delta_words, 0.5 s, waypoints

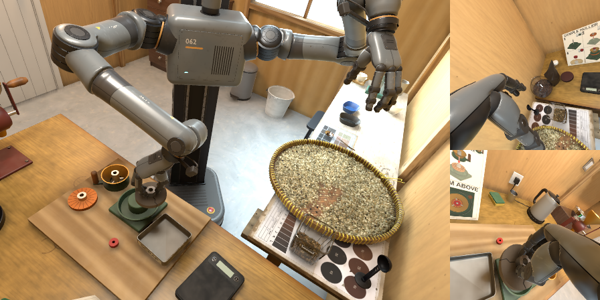R -115 627 488, 0 100 0, -98 0 -19, 17, tips 16 29 123, 25 62 125, 6 64 125, -14 43 57. L 382 276 577, 0 100 0, -19 0 98, 96, tips 17 13 122, 29 -106 123, 6 -107 125, -18 -107 121. Base. Camera 1557, 11 66 74, 99 -16 0

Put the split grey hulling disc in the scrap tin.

R right 52 down 84 near 53 tipaway 0 close 15t504528489i499485494m500485493r500500500 L right 0 tipaway 0 B500500500
